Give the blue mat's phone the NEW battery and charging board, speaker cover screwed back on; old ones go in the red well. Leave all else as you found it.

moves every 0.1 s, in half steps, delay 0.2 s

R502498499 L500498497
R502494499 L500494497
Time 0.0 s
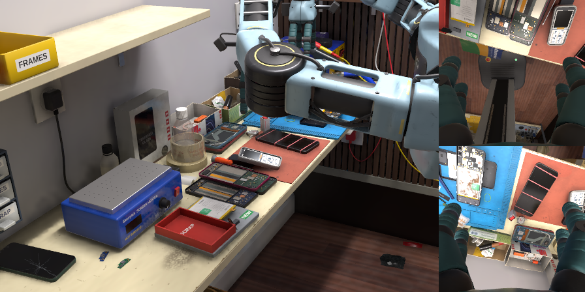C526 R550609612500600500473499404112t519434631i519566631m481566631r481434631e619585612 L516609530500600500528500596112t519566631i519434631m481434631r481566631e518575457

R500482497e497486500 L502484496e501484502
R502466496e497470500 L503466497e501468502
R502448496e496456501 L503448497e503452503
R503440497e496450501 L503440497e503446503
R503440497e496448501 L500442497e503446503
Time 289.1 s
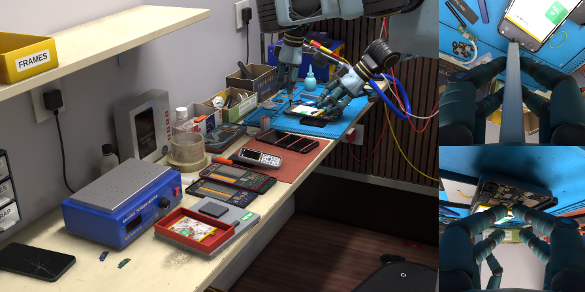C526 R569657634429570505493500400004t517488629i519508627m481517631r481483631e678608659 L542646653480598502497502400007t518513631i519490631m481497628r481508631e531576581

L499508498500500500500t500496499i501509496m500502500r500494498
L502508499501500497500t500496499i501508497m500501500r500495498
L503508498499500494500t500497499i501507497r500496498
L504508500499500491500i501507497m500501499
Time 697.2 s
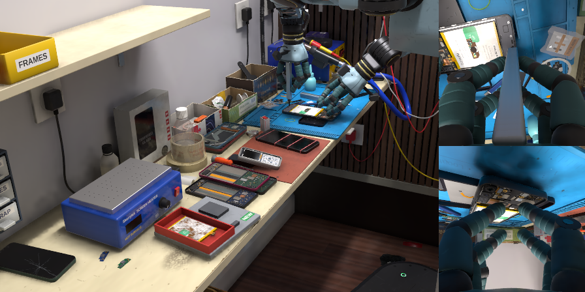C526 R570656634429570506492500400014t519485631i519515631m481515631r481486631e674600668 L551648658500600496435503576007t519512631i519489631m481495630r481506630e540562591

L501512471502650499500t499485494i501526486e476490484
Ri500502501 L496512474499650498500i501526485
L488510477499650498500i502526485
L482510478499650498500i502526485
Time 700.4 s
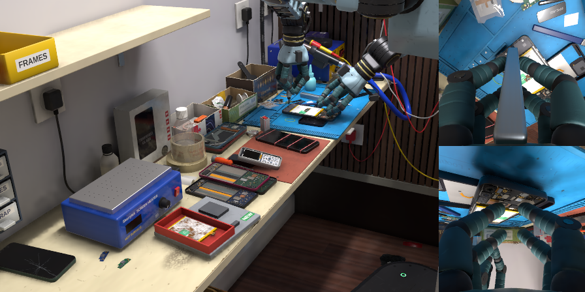C526 R570656634429570505492500400014t519485631i519515631m481515631r481486631e674601668 L548646650497600500592503538007t519513631i519489631m481495630r481506630e530558584

L514500522500346500500i502526485
L507502524500346500500i502526485
L501500525500348500500i502526485
L498500524503348501500i502526485
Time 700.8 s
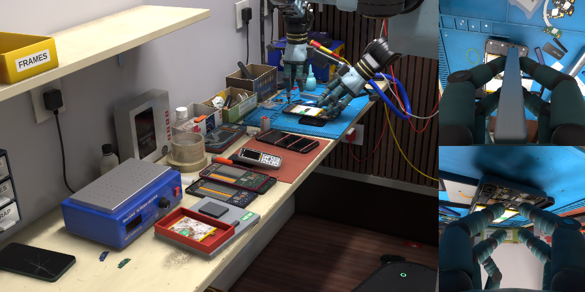C526 R570656634429570505492500400014t519485631i519515631m481515631r481486631e674601668 L551646653498600498530503596007t519513631i519490631m481495630r481506630e534559587

L490498522503348501500i502526485
L484500519503346501500i502526485e516502514
L478500518500346500500i502526485e517496508
L477498512500346500500i502526485e509498506
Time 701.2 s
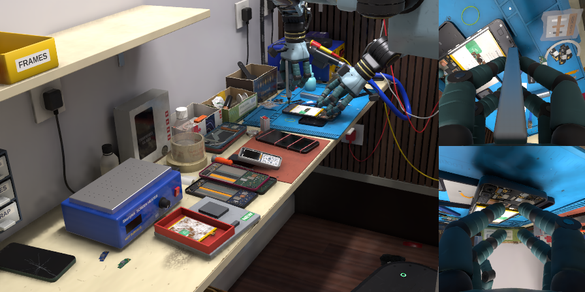C526 R570656634429570505492500400014t519485631i519515631m481515631r481486631e674601668 L551646657500600497446502584007t519513631i519490631m481495630r481506630e538560590

L476500507500348500500i502526485e504496502
L472498501503348501500i502526485
L471498494502348499500i502526485
L475500490500354500500i502526485e483496487
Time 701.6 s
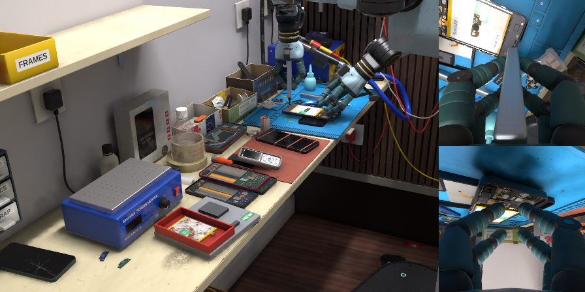C526 R570656634429570505492500400014t519485631i519515631m481515631r481486631e674600668 L548646660502600498401502511007t519513631i519490631m481495630r481506630e539560591

L483506492499396498500i502526485
L491510494500442500500i502526485
L497514495i502526485
L500514496i502526485
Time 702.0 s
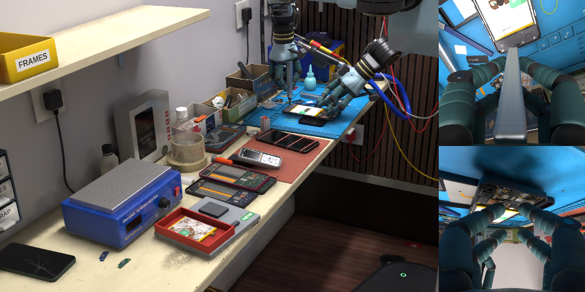C526 R570656634429570505492500400014t519485631i519515631m481515631r481486631e674600668 L544647659503600501419502441007t519513631i519490631m481495630r481506630e537558589

L499510498i502526485
Li502526485
Li502526485
Li502526485
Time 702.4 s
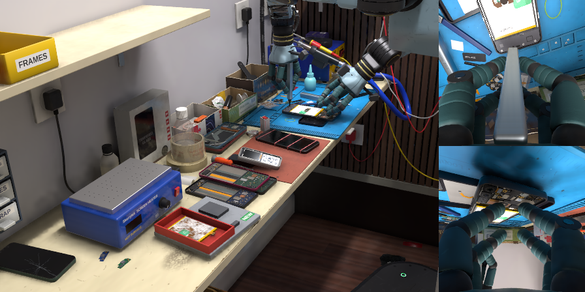C526 R570656634429570505492500400014t519485631i519515631m481515631r481486631e674600668 L543648659502600501423502437007t519512631i519490631m481495630r481506630e537559589

Li502526485
Li502526485
L503510501500514500500t499485494i502526485
L505510504500536500500i502526485
L510510505500570500500i502526485
L516510507501604502500i502526485
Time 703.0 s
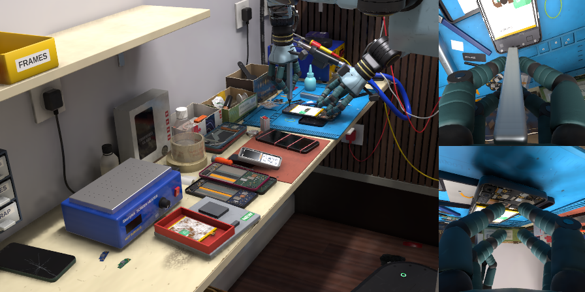C526 R570656634429570505492500400014t519485631i519515631m481515631r481486631e674600668 L543648659503600501422502438007t519513631i519490631m481495630r481506630e537560589

L519508505503630501500i502526485
L524510502503644501500i502526485
L526510496501648502500i502526485
L525510492501650502500t500485494i502526485
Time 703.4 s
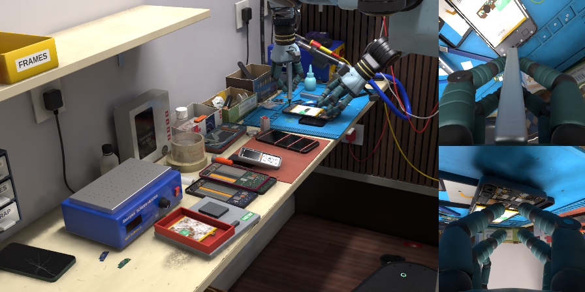C526 R570656634429570505492500400014t519485631i519515631m481515631r481486631e674600668 L546648660503600499402503482007t518512631i519489631m481495630r481506630e539562590

L522510486500650500500i502526485
L519508481502650499500i502526485
L514508477502650499500i502526485
Rt501500501 L510508475502650499500i502526485
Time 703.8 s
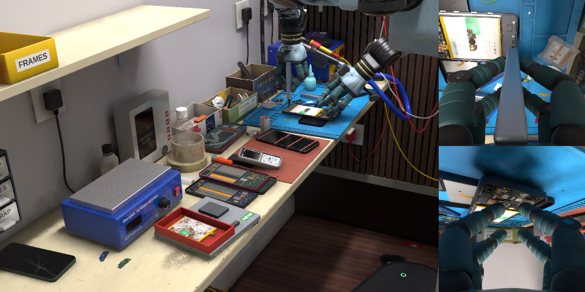C526 R570656634429570505492500400014t519485631i519515631m481515631r481486631e674600668 L550648659501600497421502561007t518513631i519489631m481495630r481506630e540563591

L505508474500650500500i502526485
L498508473499650498500i502526485
L492508475499650498500i502526485e477492481
L485510476499650498500i502526485
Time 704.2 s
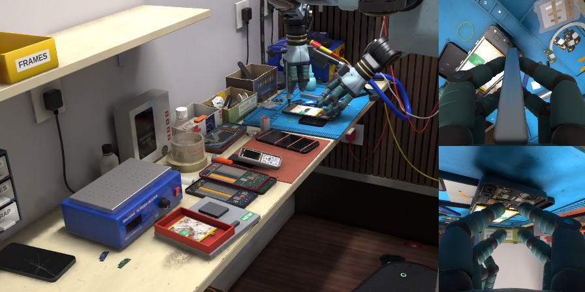C526 R570656634429570506492500400014t519485631i519515631m481515631r481486631e674600668 L552648655498600498493502600007t518512631i519489631m481495630r481506630e537562589

L482510478499650498500i502526485
Rt501499500 L478508483499650498500i502526485
L474510488499650498500i502526485
L473510493499650498500i502526485
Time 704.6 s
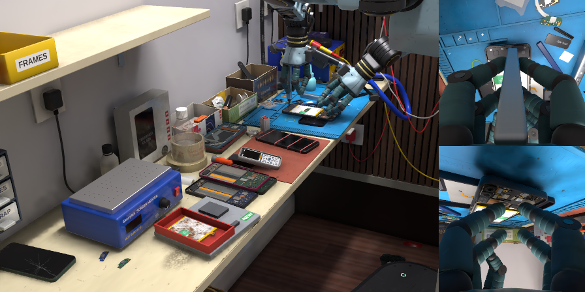C526 R570656634429570506492500400014t519485631i519515631m481515631r481486631e674600668 L550648651497600499570503571007t518512631i519489631m481495630r481506630e533560586

Ri500502501 L473510498500650500500i502526485
L473510502500650500500i502526485
L475510508498650501500i501526485
L478510514498650501500i501526485
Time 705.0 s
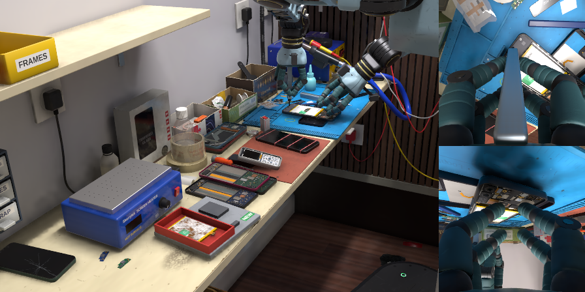C526 R570656634429570506492500400014t519485631i519515631m481515631r481486631e674600668 L546648649497600502600503495007t518513631i519490631m481495630r481506630e529561583

L480510517498650501500i501526485
L485510521498650501500i501526485
L489510521498638501500i501526485
L496510516499614503500i501526485
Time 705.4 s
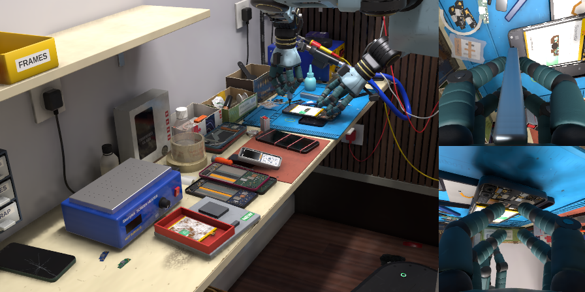C526 R570656634429570506492500400014t519485631i519515631m481515631r481486631e674600668 L542648652499600503562503422007t518513631i519489631m481495630r481506630e528563582

L498506513499582503500i501526485
L500498504i501526485
L500494500498508501500e503490501
L500490493500472500500e496486500
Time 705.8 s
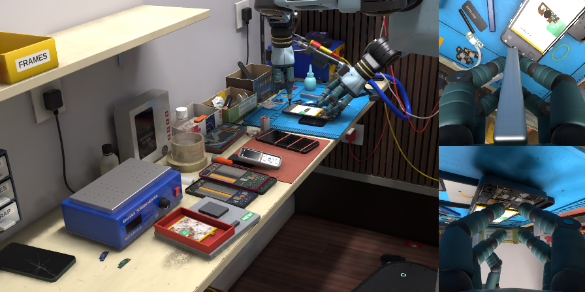C526 R570656634429570505492500400014t519485631i519515631m481515631r481486631e674600668 L541648656501600503499503400007t518512631i519489631m481495630r481506630e530565583

L502490487500432500500e492480495
L504492479500394500500
L509496476500366500500
L516498476500352500500
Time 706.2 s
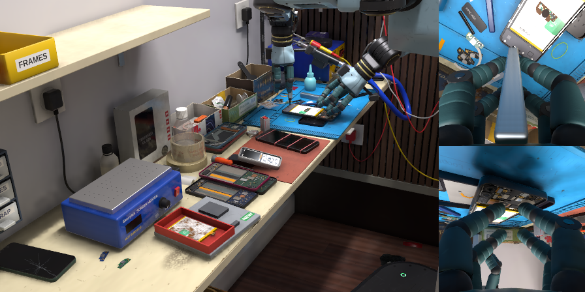C526 R570656634429570505492500400014t519485631i519515631m481515631r481486631e674600668 L541647655501600503507503400007t518513631i519490631m481495630r481506630e530563583

L522498482500348500500
L526500489500346500500
L527500495500346500500
L529500501500346500500e520494521
